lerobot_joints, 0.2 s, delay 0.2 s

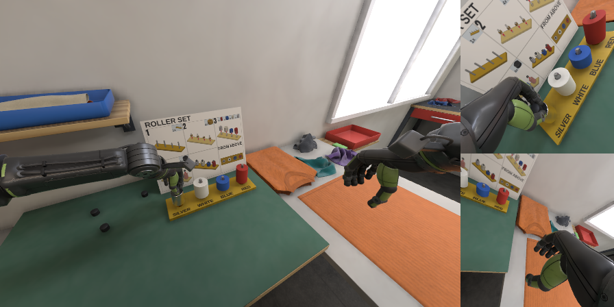R joints 90 77 -51 127 -92 95 -136, 378 -300 231, -1 0 -100, 100 9 -1, 49, tips 14 15 124, 21 79 125, 4 79 125, -13 80 122, -28 81 110. L joints 109 49 -109 111 65 -65 70, 523 185 95, 1 0 -100, -100 2 -1, 12, tips 18 -34 123, 21 -58 124, 4 -64 125, -13 -58 121, -28 -60 109. Torso joints 353. Base. Head 0 32. Camera 110 -1 496, 85 0 -52, 0 -100 0
{"right_j1.pos": 89.7, "right_j2.pos": 76.8, "right_j3.pos": -51.0, "right_j4.pos": 127.4, "right_j5.pos": -92.5, "right_j6.pos": 94.9, "right_j7.pos": -136.0, "right_grip.pos": 51, "right_thumb_x.pos": 14.5, "right_thumb_y.pos": 14.7, "right_thumb_z.pos": 124.2, "right_index_x.pos": 21.4, "right_index_y.pos": 79.1, "right_index_z.pos": 125.3, "right_middle_x.pos": 3.6, "right_middle_y.pos": 79.0, "right_middle_z.pos": 125.2, "right_ring_x.pos": -12.8, "right_ring_y.pos": 79.7, "right_ring_z.pos": 121.7, "right_little_x.pos": -27.8, "right_little_y.pos": 81.3, "right_little_z.pos": 109.7, "left_j1.pos": 109.0, "left_j2.pos": 48.5, "left_j3.pos": -108.9, "left_j4.pos": 111.2, "left_j5.pos": 64.9, "left_j6.pos": -64.5, "left_j7.pos": 69.6, "left_grip.pos": 13, "left_thumb_x.pos": 17.9, "left_thumb_y.pos": -33.9, "left_thumb_z.pos": 123.4, "left_index_x.pos": 21.2, "left_index_y.pos": -58.1, "left_index_z.pos": 123.9, "left_middle_x.pos": 4.0, "left_middle_y.pos": -64.5, "left_middle_z.pos": 125.3, "left_ring_x.pos": -12.8, "left_ring_y.pos": -57.8, "left_ring_z.pos": 121.4, "left_little_x.pos": -27.6, "left_little_y.pos": -59.9, "left_little_z.pos": 108.9, "t1.pos": 352.7, "forward.pos": 0.0, "left.pos": 0.0, "turn_left.pos": 0.0, "pan.pos": 0.1, "tilt.pos": 31.5}

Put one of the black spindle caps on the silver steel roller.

{"right_j1.pos": 89.7, "right_j2.pos": 76.7, "right_j3.pos": -51.0, "right_j4.pos": 127.4, "right_j5.pos": -92.5, "right_j6.pos": 95.0, "right_j7.pos": -136.0, "right_grip.pos": 52, "right_thumb_x.pos": 14.5, "right_thumb_y.pos": 14.5, "right_thumb_z.pos": 124.3, "right_index_x.pos": 21.3, "right_index_y.pos": 78.9, "right_index_z.pos": 125.3, "right_middle_x.pos": 3.6, "right_middle_y.pos": 78.6, "right_middle_z.pos": 125.2, "right_ring_x.pos": -12.7, "right_ring_y.pos": 79.5, "right_ring_z.pos": 121.8, "right_little_x.pos": -27.7, "right_little_y.pos": 81.1, "right_little_z.pos": 109.7, "left_j1.pos": 109.0, "left_j2.pos": 48.7, "left_j3.pos": -108.8, "left_j4.pos": 111.1, "left_j5.pos": 65.3, "left_j6.pos": -64.6, "left_j7.pos": 69.3, "left_grip.pos": 14, "left_thumb_x.pos": 14.9, "left_thumb_y.pos": -32.9, "left_thumb_z.pos": 123.4, "left_index_x.pos": 21.2, "left_index_y.pos": -61.4, "left_index_z.pos": 124.9, "left_middle_x.pos": 4.0, "left_middle_y.pos": -62.0, "left_middle_z.pos": 124.8, "left_ring_x.pos": -12.7, "left_ring_y.pos": -57.2, "left_ring_z.pos": 121.4, "left_little_x.pos": -27.6, "left_little_y.pos": -60.0, "left_little_z.pos": 108.9, "t1.pos": 352.7, "forward.pos": -0.2, "left.pos": 0.2, "turn_left.pos": 0.0, "pan.pos": 0.3, "tilt.pos": 31.6}
